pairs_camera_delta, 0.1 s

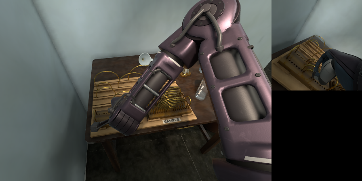R -75 91 507, -10 56 82, -19 -82 54, 0, tips 15 33 90, 16 44 91, 6 38 53, -9 36 47, -18 35 42. Base. Head -12 46. Camera 1245, 0 -70 -72

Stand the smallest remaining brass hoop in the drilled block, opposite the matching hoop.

position x=+0 y=+2 z=+1 thumb thumb_x=+2 thumb_y=+10 thumb_z=-6 index index_x=+2 index_y=-9 index_z=-5 middle middle_x=+0 middle_y=+0 middle_z=+0 ring ring_x=+0 ring_y=+0 ring_z=+0 little little_x=+0 little_y=+0 little_z=+0 | base forward=+0 left=+0 turn_left=+0.0 | head pan=+0.1 tilt=+0.0
